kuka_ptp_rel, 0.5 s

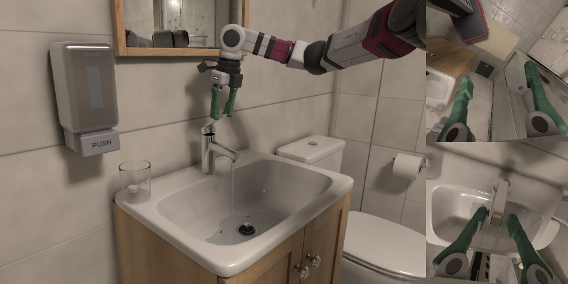R joints 24 70 74 -121 98 35, 433 -503 1043, 13 -13 -98, -70 -71 0, 40. L joints 2 131 128 -55 68 -150, 271 287 1177, 0 0 -100, 0 100 0, 100. Torso joints 834. Camera 456 365 1208, 0 -96 -28, -100 0 0

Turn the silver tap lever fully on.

R: PTP_REL {A1 -2.29, A2 11.74, A3 15.27, A4 14.59, A5 5.16, A6 13.27}
L: PTP_REL {A1 -0.25, A2 0.41, A3 -0.06, A4 0.27, A5 -0.35, A6 -0.23}
